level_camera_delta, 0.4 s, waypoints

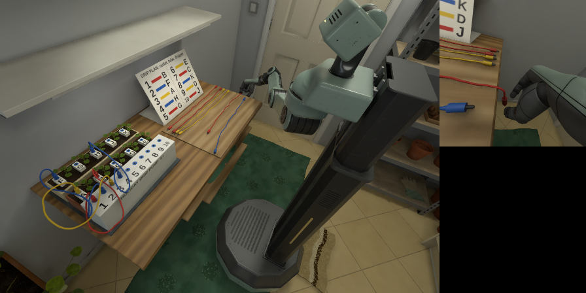R 247 838 1339, -29 94 -18, -66 -5 75, 14, tips 19 33 149, 21 80 150, 8 52 89, -14 48 80. Base. Camera 1613, 6 72 69, 100 -9 0

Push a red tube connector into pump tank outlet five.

R497501498500500500498t500502500i500498500m500499500r500500500 B500500500
